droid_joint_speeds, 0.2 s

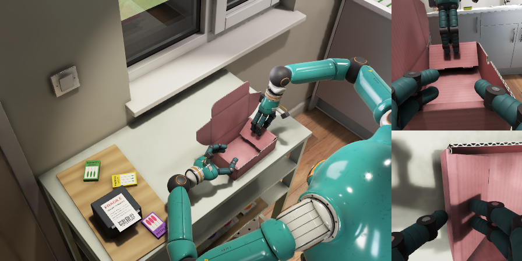R joints 88 57 -57 109 88 -86 -23, 473 -102 63, -1 20 -98, -3 98 20, 25, tips 0 -19 145, 12 22 147, -12 24 148. L joints 42 59 -28 104 136 -51 2, 454 92 81, 3 -98 -18, -99 -1 -13, 40, tips 0 29 146, 12 -28 146, -12 -29 147. Torso joints 410. Base. Camera -142 800 1242, 49 -45 -75, -66 -75 2

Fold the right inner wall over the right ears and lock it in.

[0.15, -0.18, -0.18, -0.06, -0.18, -0.24, 0.14, 0.84, 0.000, 0.000, 0.000, 0.000, -0.012, -0.003, 0.000, -0.009, -0.005, 0.00, 0.00, 0.00, 0.01, -0.01, 0.01, 0.01, 0.67, 0.000, 0.000, 0.000, 0.000, 0.000, 0.000, 0.000, 0.000, 0.000, 0.000, 0.000, 0.000, 0.00]
